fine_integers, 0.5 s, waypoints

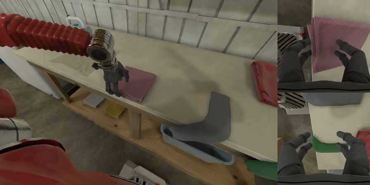R 459 -300 157, 0 0 -100, 100 0 0, 70, tips 18 -43 147, 18 43 147, -18 43 147, -18 -43 147. L 418 295 44, 26 3 -97, 96 10 26, 65, tips 18 41 147, 18 -40 147, -18 -40 147, -18 41 147. Camera 110 36 437, 59 30 -75, 46 -89 0
45909,-29963,15693,-22242,-22176,1,6981,1842,-4301,14666,1842,4280,14650,-1842,4279,14650,-1842,-4278,14651,41758,29524,4407,19768,21906,2903,6471,1828,4059,14685,1842,-4012,14708,-1842,-4028,14716,-1842,4069,14656

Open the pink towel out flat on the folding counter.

45926,-29976,15679,-22239,-22176,0,7034,1842,-4327,14668,1842,4316,14651,-1842,4315,14651,-1842,-4314,14652,42760,29388,4619,20060,22222,2417,5862,1828,3759,14585,1842,-3512,14608,-1842,-3628,14616,-1842,3569,14556
